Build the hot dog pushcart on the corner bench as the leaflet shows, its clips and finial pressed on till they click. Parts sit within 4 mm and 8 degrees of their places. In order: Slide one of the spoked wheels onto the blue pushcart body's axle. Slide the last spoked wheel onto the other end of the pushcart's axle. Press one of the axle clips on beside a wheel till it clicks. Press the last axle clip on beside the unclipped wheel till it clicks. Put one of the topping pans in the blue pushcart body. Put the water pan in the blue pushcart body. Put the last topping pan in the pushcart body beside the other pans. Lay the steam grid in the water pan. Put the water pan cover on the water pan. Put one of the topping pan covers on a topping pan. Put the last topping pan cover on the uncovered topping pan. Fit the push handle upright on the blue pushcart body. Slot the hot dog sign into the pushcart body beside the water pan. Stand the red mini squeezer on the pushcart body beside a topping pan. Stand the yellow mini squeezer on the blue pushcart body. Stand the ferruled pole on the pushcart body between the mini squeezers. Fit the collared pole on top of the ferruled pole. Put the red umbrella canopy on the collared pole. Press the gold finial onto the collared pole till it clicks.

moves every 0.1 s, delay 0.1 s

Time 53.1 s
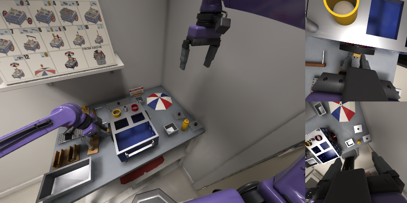C543 R542544347500600500598500520094e570508270 L439624322537591517543500410027e370571244 E488543

L470465529504477500500
L460475539503469501500
L454486543502465502507e503494507
L452499545503464502500e504498511
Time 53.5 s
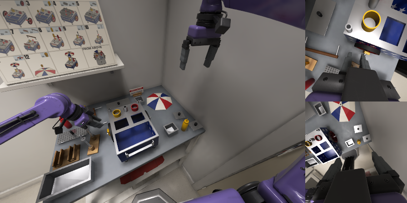C543 R542544347500600500598500520094e570508270 L430612331531591529563503422027e370567243 E488543

L452508546504465502500e504500512
L451514545507467503500e504503512
L450516544510469503500
L448517541511471503500
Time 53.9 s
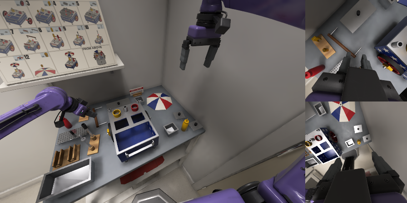C543 R542544347500600500598500520094e570508270 L413614347513590542589507456034e372567247 E488543

L447517539510472502500
L449520537505471500500
L451522537499470496500e516504533
L454523536492471491500e524506543
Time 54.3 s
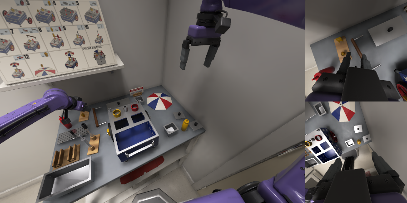C543 R542544347500600500598500520094e570508270 L394619361494585553599512491034e374568252 E488543

L459520533489475488500e530510548
L473514521491484491500e524509534
L488507509496492495500e513503518
Le503500503
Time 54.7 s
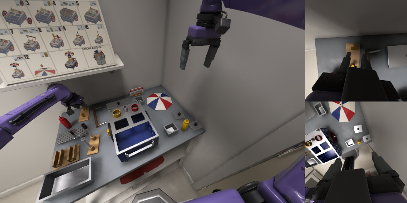C543 R542544347500600500598500520094e570508269 L379627373490591540598501521034e383571267 E488543

hold
hold
L499504502500493501500
L498507504500486501500
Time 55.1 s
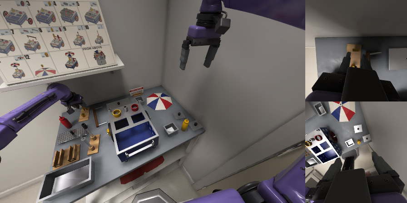C543 R542544347500600500598500520094e570508270 L379627373491591539597500524034e384571268 E488543

L498513505500484500500
L498518505500488500500
L498520504
L498518503
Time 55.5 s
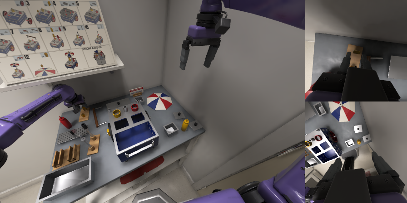C543 R542544347500600500598500520094e570508270 L378631375484592537592500539034e386571271 E488543

L500511502
hold
hold
hold
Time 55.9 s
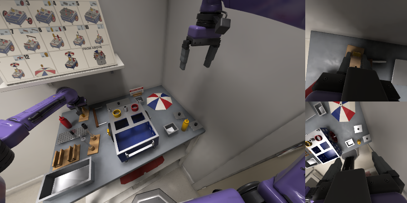C543 R542544347500600500598500520094e571508270 L378636376483592537591500541034e388573272 E488543

L500500500500499500466
hold
hold
hold
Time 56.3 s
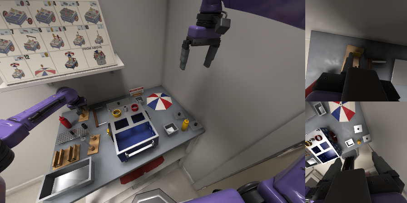C543 R542544347500600500598500520094e570508270 L378636376483591537591500541021e388573273 E488543

hold
hold
L509485492502509502500e486496484
L519471482504518505500
L531460472506527508500
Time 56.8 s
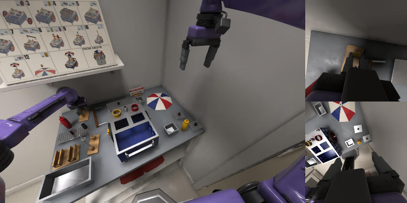C543 R542544347500600500598500520094e570508270 L378635375483591537592501539021e387572271 E488543

L538461465506532510500
L542462463505535511500
L542463464503537512500
L541463466500537512500e487496471
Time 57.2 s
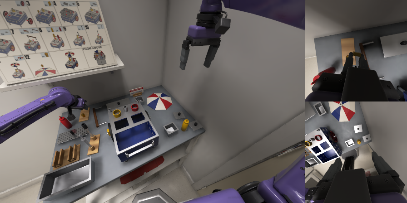C543 R542544347500600500598500520094e570508270 L390621364489586550599511504021e376567256 E488543

L539462467498537512500
L537461469496537511500
L536461471494538511500
L535462473493538510500
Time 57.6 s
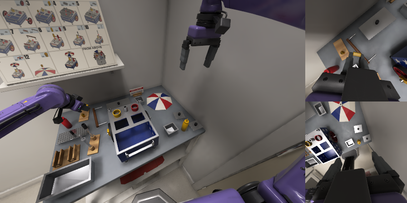C543 R542544347500600500598500520094e570508270 L405608352499585552588525460021e372565246 E488543

L535462475493538510500
L535463476493538508500
L535463478494539507500e507488510
L535465480494539505500e508489513
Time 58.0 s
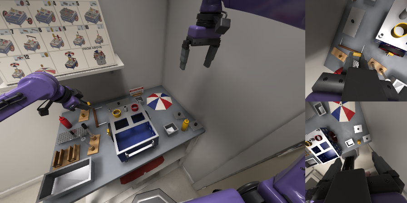C543 R542544347500600500598500520094e570508270 L417594342511590543557530424021e373560246 E488543

L534467483495539504500e510489516
L530470486496539504500e511489518
L527475488496539504500
L521480490496539505500
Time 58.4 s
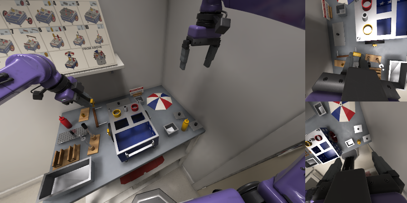C543 R542544347500600500598500520094e570508270 L428582336522593529513527405021e376556251 E488543

L517485492495538506500
L512489493495538507500
L509492494495537508500
L506494495494537508500e519493522
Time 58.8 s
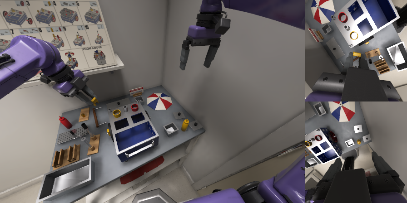C543 R542544347500600500598500520094e570508270 L435576333525596512465520409021e381552258 E488543

L505495496494537508500e520494522
L504496497494538507500
L504496497494538506500
L504495498494538505500
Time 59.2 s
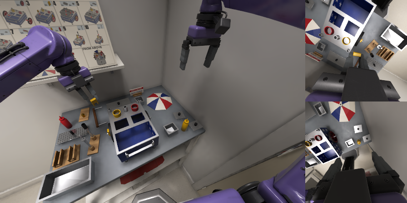C543 R542544347500600500598500520094e570508270 L437574331517598494426509434021e388549266 E488543

L504495499494538504500e524481511
L504494500494538503500e526476508
L504494500494537503500e528473505
L503494501494537503500e530475505
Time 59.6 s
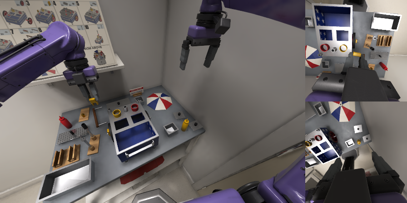C543 R542544347500600500598500520094e570508270 L438573331506598481403501476021e397543270 E488543

L503495502493537503500e532477505
L502495505492537503500e535479506
L502495506491537503500e538481507
L502496508490537503500e540484507
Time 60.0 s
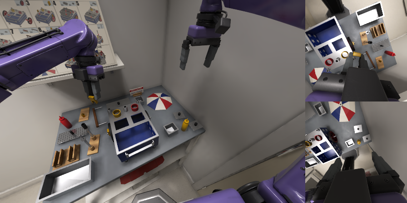C543 R542544347500600500598500520094e570508270 L439571331492596472403498522021e408535272 E488543

L502496508490535503500e538488506
L501497506493524502500e526493504
L500499502497512501500
hold
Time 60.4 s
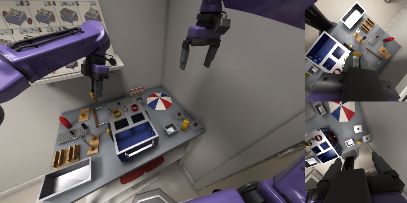C543 R542544347500600500598500520094e570508270 L440569334476592468420500560021e421530275 E488543

hold
L499500500
R498499498
R487492487e504500497 L501500500499500500500
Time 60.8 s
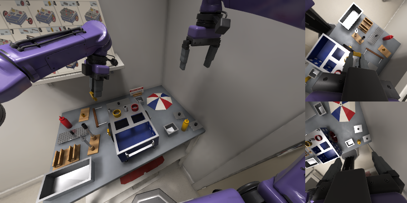C543 R543544347500600500598500520094e571508270 L440569334475592469422500563021e422530275 E488543

R473484475e511501497
R464478466e512501498
R461477463e507501498
R460477463e499499498
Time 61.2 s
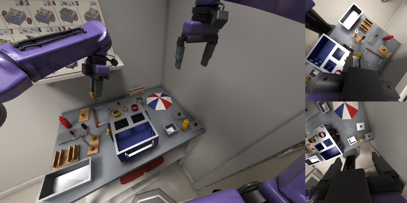C543 R535539340500600500598500520094e573508269 L440569334475591468422500563021e422530275 E488543

R463478465e494498497
R474485476e494498498
R487493488
hold
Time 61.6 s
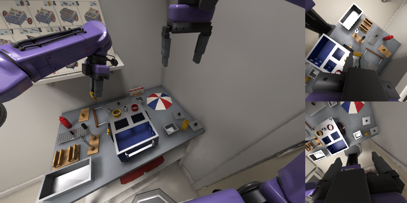C543 R522532328500600501598499520094e572508268 L440569334475591468422500563021e422530275 E488543

hold
hold
B500500499
B500500492
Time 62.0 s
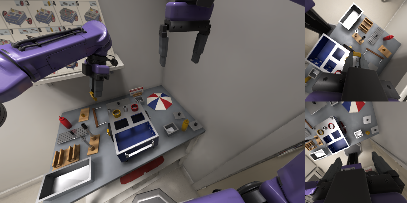C543 R521531327500600500598500520094e572508268 L440569334475591468422500563021e422530275 E488543

B500500478
R502500500 B500500462
L503499501 B500500449
L503499501 B500500438
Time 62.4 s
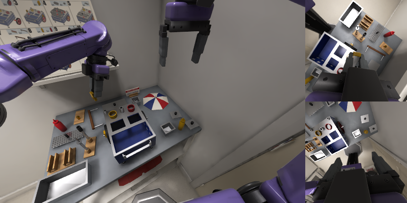C543 R521531327500600500598500520094e572508268 L440569334475591468422501563021e423530275 E488543

B500500432
R501499499 L501500500 B500500429
B500500430
B500500435
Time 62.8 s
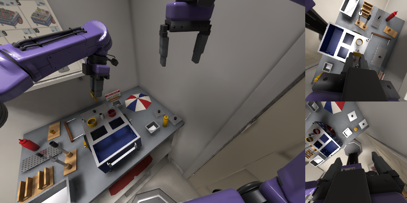C543 R521531327500600500598500520094e572508268 L440569334475591468422500563021e423530275 E488543

B500500444
B500500455
R498500499 L498500499 B500500469
B500500485
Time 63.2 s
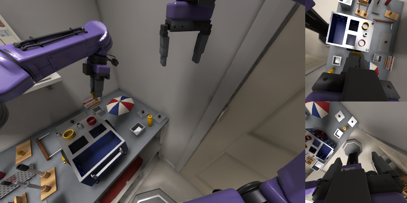C543 R521531327500600500598500520094e572508267 L440569334474591468422500563021e422530275 E488543

R497500500 L497500499
hold
hold
hold
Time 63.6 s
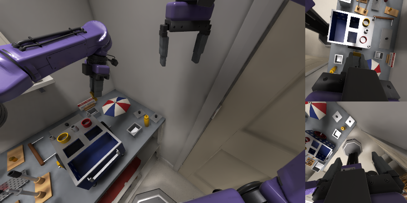C543 R521531327500600500598500520094e572508268 L440569334475591468422500563021e422530275 E488543

hold
L500521499e490506502
L500542499e483512504
L499556499e479518506
